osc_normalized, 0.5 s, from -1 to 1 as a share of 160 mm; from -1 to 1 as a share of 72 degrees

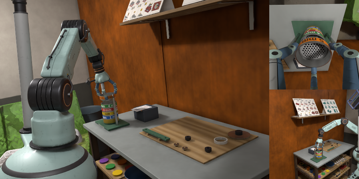R 400 506 189, 17 1 -99, 51 85 10, 90, tips 0 -55 146, 45 25 146, -46 26 146. Base. Camera -178 -878 498, 48 86 -19, 85 -50 -12

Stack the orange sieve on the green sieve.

[0.002, -0.001, -0.012, 0.000, 0.000, 0.000, -0.05, 0.000, 0.000, 0.000, -0.006, 0.006, 0.006, 0.001, 0.007, 0.006, 0.000, 0.000, 0.000]
